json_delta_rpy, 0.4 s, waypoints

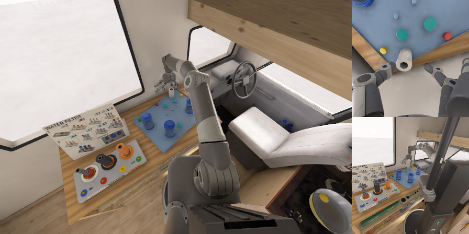R 825 175 145, 12 2 -99, -14 99 1, 75, tips 0 -50 176, 30 125 157, 0 48 178, -30 123 159. Base. Camera 10 154 897, 55 -2 -84, -5 -100 0

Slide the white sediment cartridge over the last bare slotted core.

{"arm": {"position": {"x": 23.5, "y": -15.8, "z": -8.3}, "rotation": {"roll": -0.1, "pitch": -1.0, "yaw": 0.0}, "thumb": {"thumb_x": 0.0, "thumb_y": -0.9, "thumb_z": 0.0}, "index": {"index_x": 0.0, "index_y": -0.1, "index_z": 0.1}, "middle": {"middle_x": 0.0, "middle_y": 0.2, "middle_z": 0.0}, "ring": {"ring_x": 0.0, "ring_y": 2.5, "ring_z": -2.4}}}
